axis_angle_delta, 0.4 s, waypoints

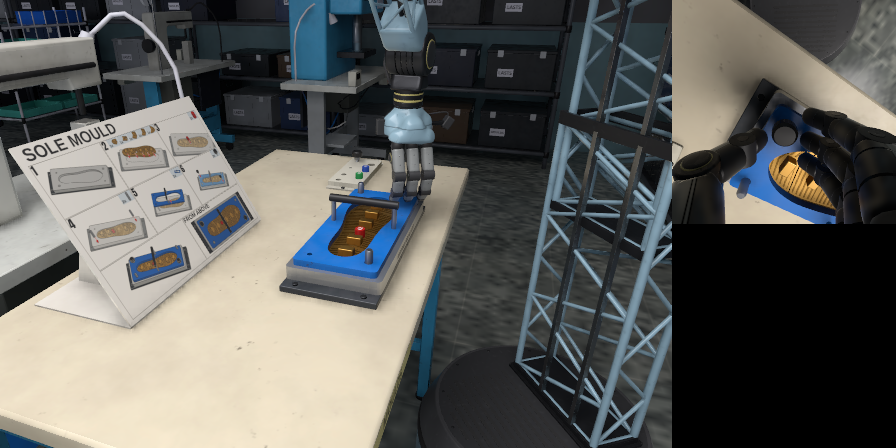R 370 -115 75, -1 0 -100, 8 100 0, 37, tips 0 -31 176, 30 29 178, 0 29 179, -30 29 178. Camera 773 834 454, -23 -88 -42, -97 26 0

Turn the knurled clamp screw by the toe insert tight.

position: -0.2 0.7 0.0; rotation: 0.00 -0.01 1.00 49.3; gripper: 3.8; thumb: 0.0 0.0 0.0; index: 0.0 0.0 0.0; middle: 0.0 0.0 0.0; ring: 0.0 -0.1 0.0
